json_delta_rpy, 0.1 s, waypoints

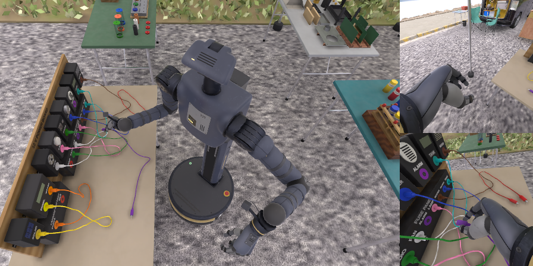R 343 -486 913, 57 -42 -71, -72 -67 -19, 4, tips 16 33 125, 16 58 126, 7 45 64, -10 43 57, -22 41 52. L 402 395 1115, 18 -50 -85, -94 -35 0, 14, tips 15 -26 125, 15 -67 125, 7 -43 74, -10 -40 66, -21 -39 60. Base. Camera 625 393 2057, -46 -34 -82, -66 75 6

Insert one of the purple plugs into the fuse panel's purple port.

{"right": {"position": {"x": 53.4, "y": -62.8, "z": -46.7}, "rotation": {"roll": 0.2, "pitch": 0.2, "yaw": -1.2}, "grip": 0.00, "thumb": {"thumb_x": 1.0, "thumb_y": 13.0, "thumb_z": -4.0}, "index": {"index_x": 1.9, "index_y": -13.2, "index_z": -5.2}, "middle": {"middle_x": -0.1, "middle_y": -0.1, "middle_z": -0.8}, "ring": {"ring_x": -0.4, "ring_y": 0.4, "ring_z": -0.1}, "little": {"little_x": 0.0, "little_y": 1.0, "little_z": 0.0}}, "left": {"position": {"x": 0.5, "y": -1.0, "z": -0.2}, "rotation": {"roll": -0.1, "pitch": 0.2, "yaw": 0.0}, "thumb": {"thumb_x": 0.2, "thumb_y": 0.1, "thumb_z": -0.1}, "index": {"index_x": 0.2, "index_y": -0.8, "index_z": 0.1}, "middle": {"middle_x": -0.1, "middle_y": -0.1, "middle_z": 0.2}, "ring": {"ring_x": 0.0, "ring_y": 0.1, "ring_z": 0.0}, "little": {"little_x": 0.6, "little_y": 0.3, "little_z": -0.8}}}
